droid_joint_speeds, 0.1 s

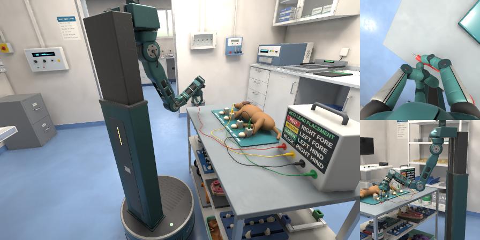R joints 15 16 104 45 -86 125, 539 -13 73, 23 13 -96, -62 -75 -25, 18, tips 0 29 106, 9 5 153, -11 6 153. Torso joints 622. Base. Camera -553 -673 518, 72 55 -42, 59 -81 -5

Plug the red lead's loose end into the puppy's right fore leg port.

[-0.09, 0.38, -0.24, -0.52, -0.47, -0.13, 0.97, 0.000, 0.000, 0.000, 0.000, 0.000, 0.000, 0.000, 0.000, 0.000, 0.000, 0.000, 0.000, 0.00]
